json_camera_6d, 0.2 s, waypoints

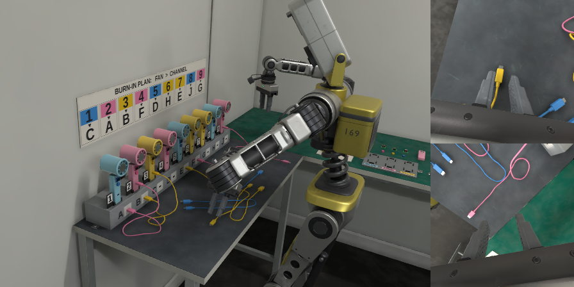R 234 -168 1922, -5 92 38, -46 -36 81, 42. L -1 238 1423, -35 92 -18, -87 -25 44, 23. Base. Camera 808, 6 -92 -39
{"right": {"position": [0.234, -0.168, 1.922], "rotation": [-0.886, 0.130, -0.445, -0.460, -0.360, 0.811], "gripper": 0.042}, "left": {"position": [-0.001, 0.238, 1.423], "rotation": [-0.357, -0.305, -0.883, -0.865, -0.247, 0.436], "gripper": 0.023}, "base": [0.000, 0.000, 0.000]}

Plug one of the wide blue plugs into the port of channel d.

{"right": {"position": [0.234, -0.167, 1.922], "rotation": [-0.886, 0.130, -0.445, -0.460, -0.360, 0.811], "gripper": 0.042}, "left": {"position": [-0.013, 0.210, 1.431], "rotation": [-0.461, -0.296, -0.836, -0.794, -0.283, 0.538], "gripper": 0.042}, "base": [0.000, 0.000, 0.000]}
